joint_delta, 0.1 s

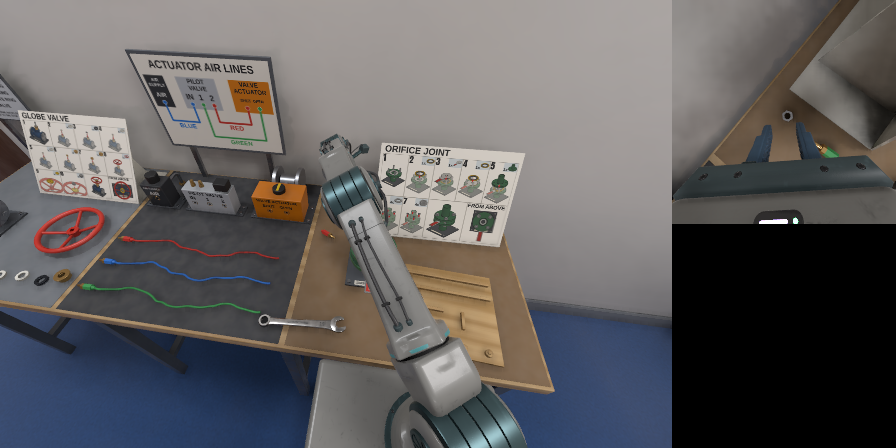R joints -33 69 -26 50 1 55 71, 764 201 70, 29 -31 -91, -73 -69 0, 34. Torso joints 534. Base. Camera 1 162 741, 65 10 -75, 14 -99 0

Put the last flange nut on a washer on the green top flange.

R509514502492501489498500 B500500500
